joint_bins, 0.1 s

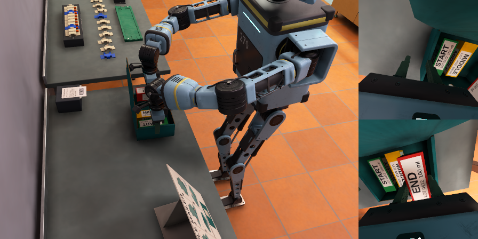R joints 81 14 -84 71 74 -86 57, 515 -58 925, 0 1 -100, -1 -100 -1, 46. L joints 94 24 -108 74 91 -70 50, 527 156 909, 0 0 -100, -2 -100 0, 41. Torso joints 514. Base. Camera 714 1054 1876, -22 -67 -71, -97 24 6

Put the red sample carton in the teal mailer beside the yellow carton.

126 125 128 121 127 131 124 103 128 128 128 128 128 128 128 91 128 128 128 128
